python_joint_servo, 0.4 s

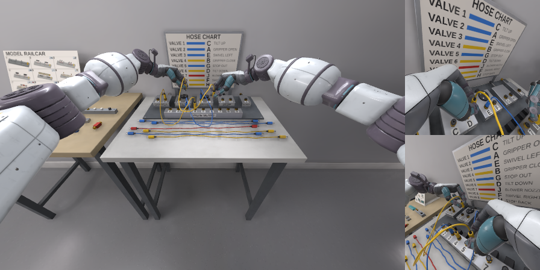R joints 121 38 -83 70 125 -49 11, 927 -65 981, -27 67 -69, 92 39 1, 0, tips 23 45 152, 26 72 154, 9 56 79. L joints 122 25 -80 40 126 -56 3, 1044 106 984, -19 -70 -69, -97 26 0, 0, tips 23 -44 153, 24 -71 154, 9 -55 79. Torso joints 311. Base. Head 0 40. Camera 256 0 1270, 77 0 -64, 0 -100 0
right.servo_j([2.110, 0.657, -1.449, 1.222, 2.178, -0.847, 0.196])
right.gripper.move(0.000)
right.move_thumb(0.023, 0.045, 0.152)
right.move_index(0.026, 0.072, 0.154)
right.move_middle(0.009, 0.056, 0.079)
left.servo_j([2.125, 0.435, -1.394, 0.697, 2.206, -0.978, 0.049])
left.gripper.move(0.000)
left.move_thumb(0.023, -0.044, 0.153)
left.move_index(0.024, -0.071, 0.154)
left.move_middle(0.009, -0.055, 0.079)
torso.move(0.311)
base.move(0.000, 0.000, 0.000)
head.move(-0.001, 0.698)

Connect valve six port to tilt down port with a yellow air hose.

right.servo_j([2.070, 0.649, -1.450, 1.214, 2.176, -0.817, 0.165])
right.move_thumb(0.028, 0.064, 0.145)
right.move_index(0.028, 0.053, 0.147)
left.servo_j([2.084, 0.423, -1.376, 0.680, 2.197, -0.955, 0.021])
left.move_thumb(0.027, -0.065, 0.145)
left.move_index(0.028, -0.052, 0.146)
left.move_middle(0.009, -0.055, 0.080)
torso.move(0.312)
